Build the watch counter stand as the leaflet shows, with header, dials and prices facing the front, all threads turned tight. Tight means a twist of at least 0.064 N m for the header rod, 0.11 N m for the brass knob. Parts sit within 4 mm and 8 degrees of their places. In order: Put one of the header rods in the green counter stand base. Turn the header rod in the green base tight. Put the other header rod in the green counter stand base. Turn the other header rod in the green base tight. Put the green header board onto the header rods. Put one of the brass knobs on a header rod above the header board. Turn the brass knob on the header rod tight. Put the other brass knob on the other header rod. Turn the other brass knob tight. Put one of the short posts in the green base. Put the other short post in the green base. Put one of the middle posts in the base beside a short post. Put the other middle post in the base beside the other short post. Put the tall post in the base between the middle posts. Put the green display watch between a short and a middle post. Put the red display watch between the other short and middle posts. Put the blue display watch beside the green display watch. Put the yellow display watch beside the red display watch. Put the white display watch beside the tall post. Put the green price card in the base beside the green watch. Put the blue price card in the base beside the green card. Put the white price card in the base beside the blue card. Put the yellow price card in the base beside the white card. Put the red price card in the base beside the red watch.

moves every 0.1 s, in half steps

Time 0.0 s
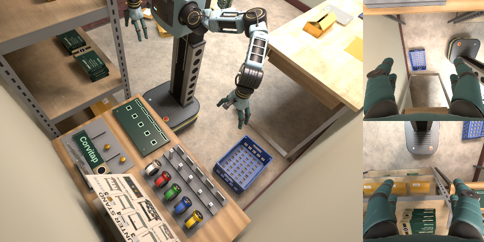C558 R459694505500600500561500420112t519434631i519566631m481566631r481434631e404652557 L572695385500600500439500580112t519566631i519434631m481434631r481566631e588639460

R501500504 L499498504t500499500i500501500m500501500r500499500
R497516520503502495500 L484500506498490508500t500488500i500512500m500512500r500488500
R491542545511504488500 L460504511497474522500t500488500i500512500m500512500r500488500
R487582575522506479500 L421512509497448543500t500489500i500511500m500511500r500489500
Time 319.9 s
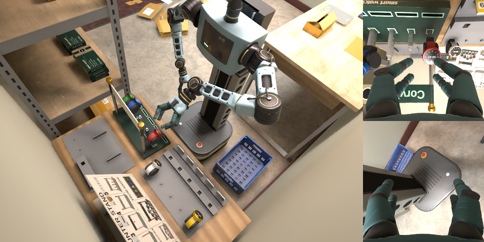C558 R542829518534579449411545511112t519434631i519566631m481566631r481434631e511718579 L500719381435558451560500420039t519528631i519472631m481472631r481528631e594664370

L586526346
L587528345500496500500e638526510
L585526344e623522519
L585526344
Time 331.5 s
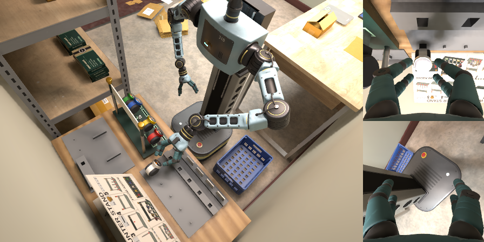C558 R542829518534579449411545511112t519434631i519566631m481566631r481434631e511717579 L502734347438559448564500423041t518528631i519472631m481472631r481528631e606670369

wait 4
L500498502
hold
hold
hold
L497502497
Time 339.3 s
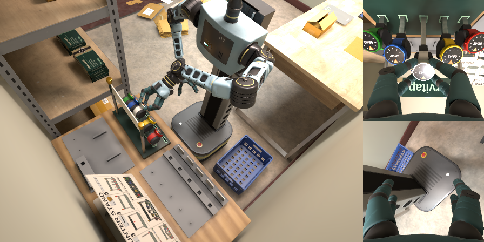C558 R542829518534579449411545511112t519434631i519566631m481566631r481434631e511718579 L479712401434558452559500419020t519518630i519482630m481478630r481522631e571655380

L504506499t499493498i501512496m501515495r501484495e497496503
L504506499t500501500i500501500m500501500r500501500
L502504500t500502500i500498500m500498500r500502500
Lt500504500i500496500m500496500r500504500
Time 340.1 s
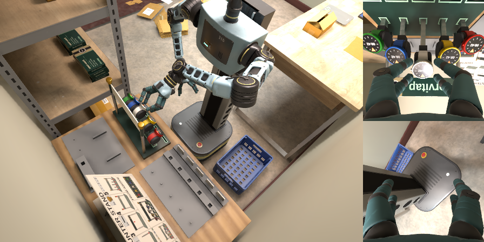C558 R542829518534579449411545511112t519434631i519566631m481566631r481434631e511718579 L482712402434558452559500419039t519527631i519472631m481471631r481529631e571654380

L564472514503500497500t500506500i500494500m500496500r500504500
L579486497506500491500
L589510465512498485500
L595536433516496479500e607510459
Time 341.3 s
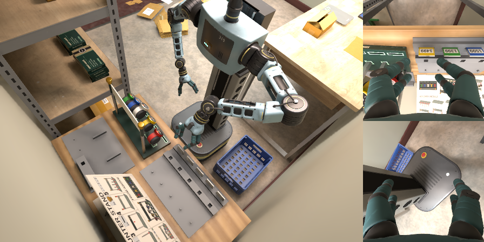C558 R542829518534579449411545511112t519434631i519566631m481566631r481434631e511717579 L526733366461587470563501422050t519533631i519467630m481467631r481533631e619665371

L585562408517496475500
L565546430513498483500
L542530455507498487500
L522514477
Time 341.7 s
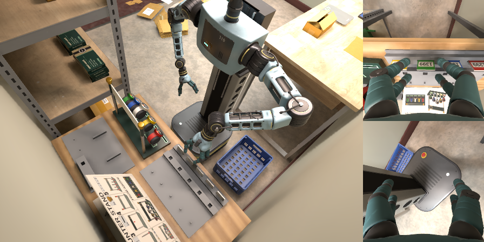C558 R542829517534579449411545511112t519434631i519566631m481566631r481434631e511717578 L536741356470592476563501423050t519533631i519467630m481467631r481533631e626669373

hold
hold
hold
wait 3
L499500504
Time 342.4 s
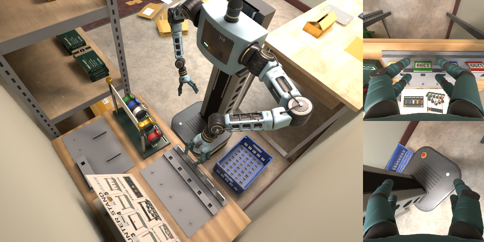C558 R542829518534579449411545511112t519434631i519566631m481566631r481434631e511717578 L537741354471593476564500423050t519533631i519467630m481467631r481533631e626669373

hold
hold
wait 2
L502502500
L502508500
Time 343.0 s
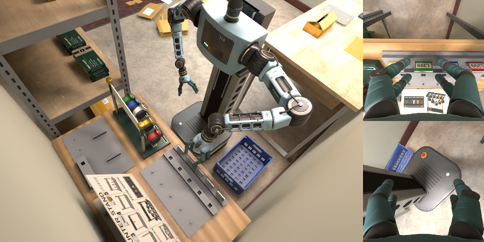C558 R542829518534579449411545511112t519434631i519566631m481566631r481434631e511717578 L537742355471593476564500423050t519533631i519467630m481467631r481533631e626669373

L501518502
L501524502
L501524502
L501520502
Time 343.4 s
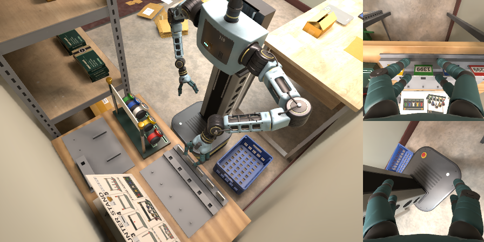C558 R542829518534579449411545511112t519434631i519566631m481566631r481434631e511717578 L537745354471593476564500423050t519533631i519467630m481467631r481533631e625670372

hold
hold
L500502502
hold
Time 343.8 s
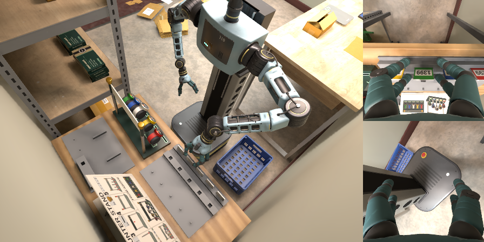C558 R542829518534579449411545511112t519434631i519566631m481566631r481434631e511717578 L537747355471593476564500423050t519533631i519467630m481467631r481533631e624670372

Lt500495500i500504500m500505500r500495500
hold
Li500505500r500495500
Li500503500m500503500
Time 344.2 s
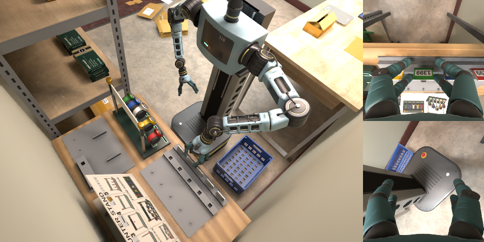C558 R542829518534579449411545511112t519434631i519566631m481566631r481434631e511717578 L537747355471593476564500423042t519529631i519470631m481471631r481529631e624670372

Lt500495499i500508499m500508498r500491498
Lt500491498i500514497m500515497r500485496
Lt500491498i500514497m500516496r500484496
Lt500504501i500495501m500501500r500500501
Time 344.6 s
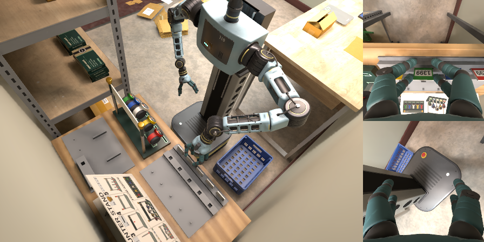C558 R542829518534579449411545511112t519434631i519566631m481566631r481434631e511717578 L537747355471593476564500423026t519522629i519480629m481472631r481527631e624670372

Lm500500501
hold
Lr500498500
Lm500502500
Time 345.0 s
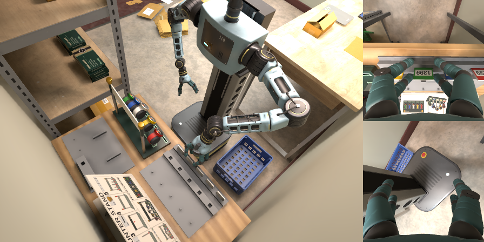C558 R542829518534579449411545511112t519434631i519566631m481566631r481434631e511717578 L537747355471593476564500423038t519527631i519473631m481471631r481529632e624670372

L502498500
L502488500m500503499r500497499
L502472500
L501444502r500497499
L499420504m500503499
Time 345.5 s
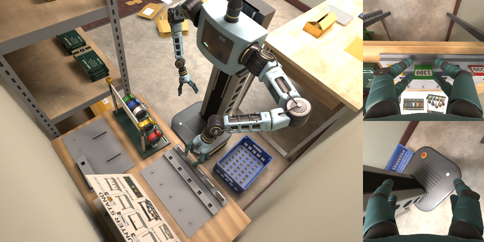C558 R542829518534579449411545511112t519434631i519566631m481566631r481434631e511717578 L537743355471593476564500423039t519528631i519472631m481471631r481529631e625669373

L491410512r500497499
L479414528m500504500r500496499
L456436553500502500500
L433462578
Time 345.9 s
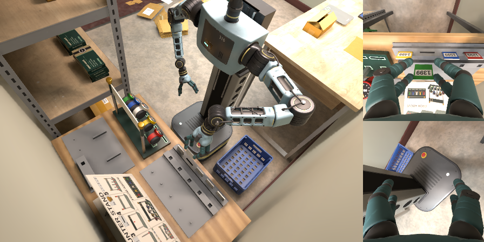C558 R542829518534579449411545511112t519434631i519566631m481566631r481434631e511717578 L534730358471593476564500423039t519528631i519472631m481471631r481528631e625667373

L410488603500504500500
L395506622m500505499e370468484
L386516634e349470493
L385520638500504500500r500495500e337478506
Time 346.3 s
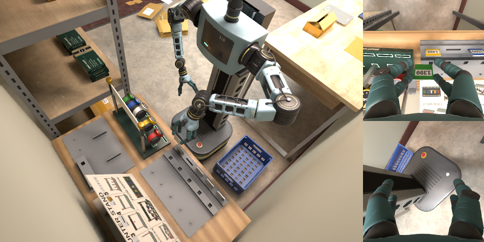C558 R542829518534579449411545511112t519434631i519566631m481566631r481434631e511717579 L518729375471593476563499422039t519528631i519472631m481472631r481528631e607662370

L384522640m500505499e336484520
L384522640501504502500e336494537
L384522642501504502500
L384524642501504502500
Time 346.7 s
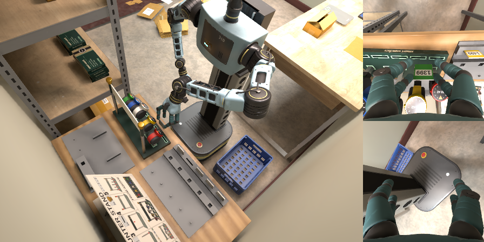C558 R542829518534579449411545511112t519434631i519566631m481566631r481434631e511718579 L500733397471593476561499421039t519528631i519472631m481472631r481528632e580660375

L382522639501504502500m500506499
L385522638501504502500r500494499e360522595
L391522629501504502500
L405522616501504502500
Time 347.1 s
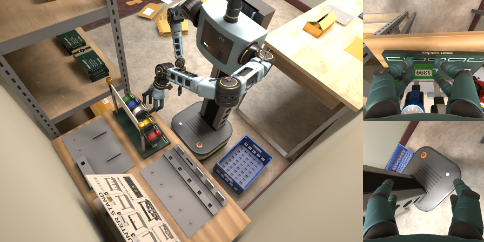C558 R542829518534579449411545511112t519434631i519566631m481566631r481434631e511718579 L481737419471593477560499420039t519528631i519472631m481472631r481528632e557664389

L426524589
L449524561r500494498
L473520532
L488514514r500494498
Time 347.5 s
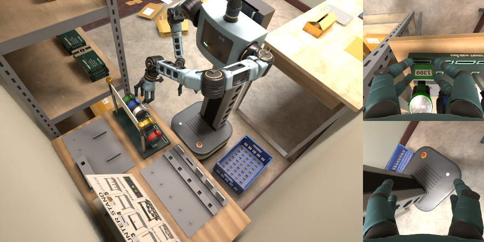C558 R542829518534579449411545511112t519434631i519566631m481566631r481434631e511718579 L471740431471593478559500419039t519528631i519472631m481472631r481528631e547668400

Lm500507498
Lr500493499
hold
hold
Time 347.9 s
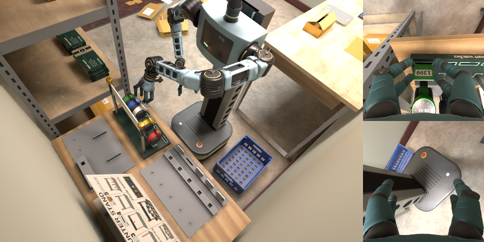C558 R542829518534579449411545511112t519434631i519566631m481566631r481434631e511718579 L470742432470593478559500419039t519528631i519472631m481472631r481528631e546669401

hold
hold
L505500497
Lr500492499
Lm500507499
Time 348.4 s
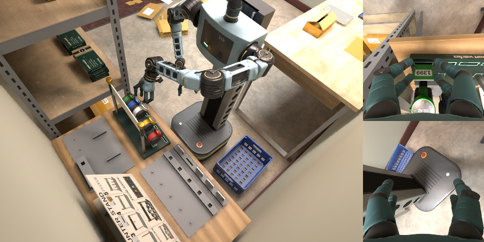C558 R542829518534579449411545511112t519434631i519566631m481566631r481434631e511718579 L470742431470593478559500419039t519528631i519472631m481472631r481528631e547669400

hold
L502498499
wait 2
L502498499501500502500
L504498499505500503500
L505500497511500507500m500508499r500492498
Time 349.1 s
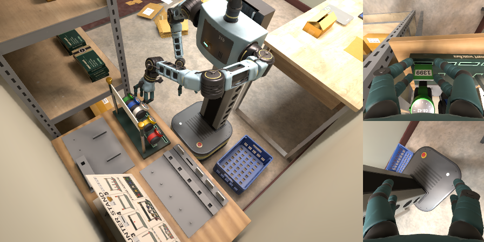C558 R542829518534579449411545511112t519434631i519566631m481566631r481434631e511718579 L470742431469593479559501419039t519528631i519472631m481472631r481528631e547669400

L507500496515500508500
L505504495514500510500
L505506495511500507500
L505506497
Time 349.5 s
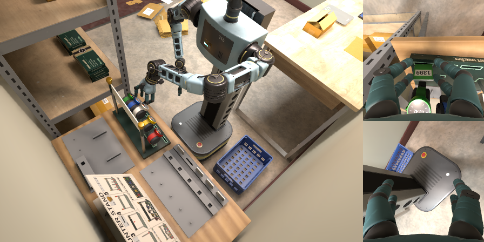C558 R542829518534579449411545511112t519434631i519566631m481566631r481434631e511718579 L471742431465593485559509420039t519528631i519472631m481471631r481527631e550670396

L505506497502500500500m500509498
L502506500495502497500
L499508504488500491500
L499508506486500490500
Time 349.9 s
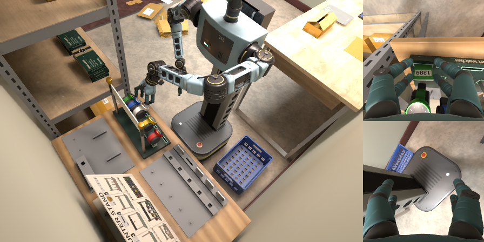C558 R542829518534579449411545511112t519434631i519566631m481566631r481434631e511718579 L471743431466593485559509419039t519528631i519472631m481471631r481527631e549671396

L499506506486500490500m500510498
Lr500492499
hold
Lr500492499
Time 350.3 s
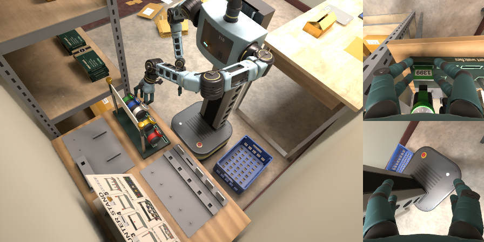C558 R542829518534579449411545511112t519434631i519566631m481566631r481434631e511718579 L470744431470593479559500419039t519528631i519472631m481472631r481528631e547671400

hold
Lm500510498
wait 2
Lr500491498
hold
L502506499
L502510499t500505500i500494500m500504498r500497498
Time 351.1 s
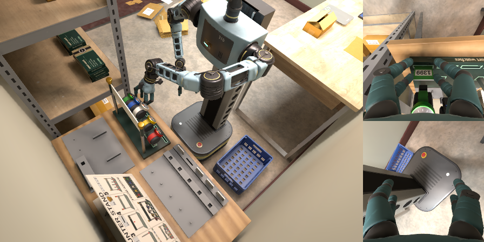C558 R542829518534579449411545511112t519434631i519566631m481566631r481434631e511718579 L470745431470593479559500419039t519528631i519472631m481472631r481528631e546671400

L502512499m500503498r500498498
L502508499m500502498r500499498
Lm500501499r500499499
Lm500501500r500499500
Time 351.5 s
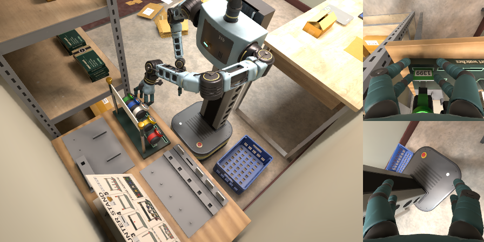C558 R542829518534579449411545511112t519434631i519566631m481566631r481434631e511718579 L470746431470593479559500419049t519532631i519467631m481471630r481529630e546672400

L502500500m500500501r500500501
Lm500500501r500501501
Lm500499500r500502500
Lm500499500r500503500
